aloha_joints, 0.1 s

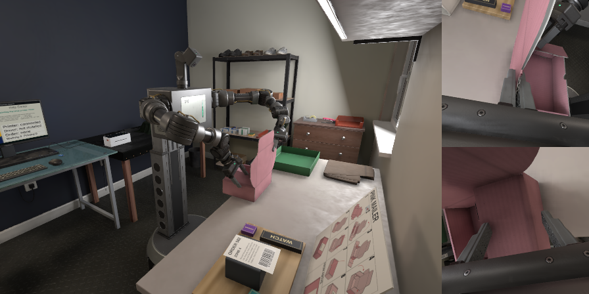R joints 87 27 -112 119 -41 -36 -10, 497 -70 864, 40 40 -82, 5 -91 -42, 79. L joints 94 46 -111 97 -24 30 -114, 564 152 979, 4 -81 -59, -100 -4 0, 3. Torso joints 731. Base. Camera 977 -995 1374, -53 79 -31, 83 55 0
[1.641, 0.808, -1.937, 1.688, -0.412, 0.523, -1.983, 0.02, 1.516, 0.478, -1.962, 2.083, -0.708, -0.632, -0.179, 0.72, 0.731, 0.000, 0.000, 0.000]

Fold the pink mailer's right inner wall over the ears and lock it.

[1.642, 0.801, -1.939, 1.687, -0.417, 0.517, -1.978, 0.00, 1.548, 0.315, -2.004, 2.019, -0.895, -0.644, -0.012, 0.72, 0.730, 0.000, 0.000, 0.000]
